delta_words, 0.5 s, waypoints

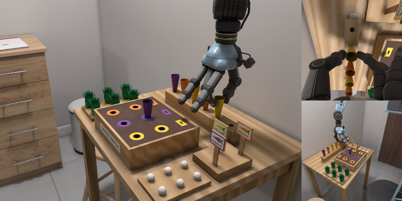R 210 356 792, 0 100 0, -86 0 -50, 25, tips 0 -26 176, 30 121 160, 0 22 178, -30 121 160. Camera 472, 0 42 91, 100 0 0

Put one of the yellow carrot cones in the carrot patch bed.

R left 10 up 50 tipaway 0 close 15t500503498i500494505m500493499r500494505
